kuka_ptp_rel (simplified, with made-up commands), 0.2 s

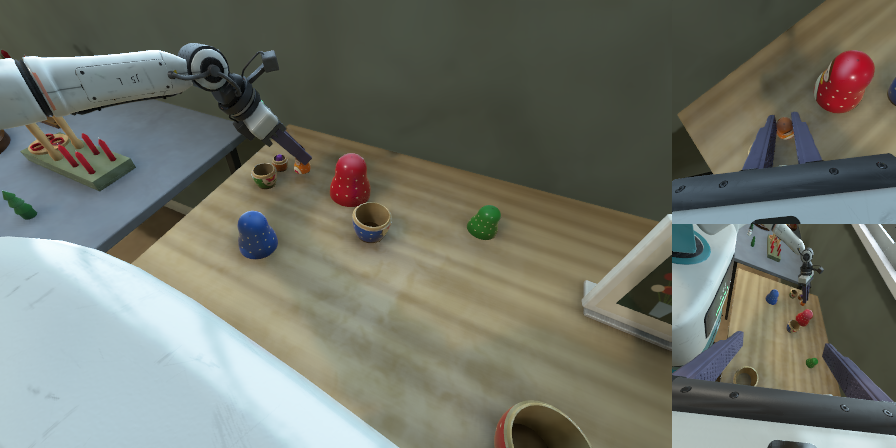R joints 91 63 -20 124 -47 91 -13, 270 -146 410, 25 74 -62, 94 -4 34, 128. L joints 93 77 -100 92 -81 49 -16, 563 414 58, 51 -26 -82, -45 -89 0, 25. Torso joints 391. Base. Head 33 48. Camera 136 43 449, 56 36 -75, 55 -84 0

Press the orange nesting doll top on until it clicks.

L: PTP_REL {A1 1.18, A2 0.68, A3 -0.40, A4 4.49, A5 -9.48, A6 0.06, A7 15.80}
L: GRIP(11.9)
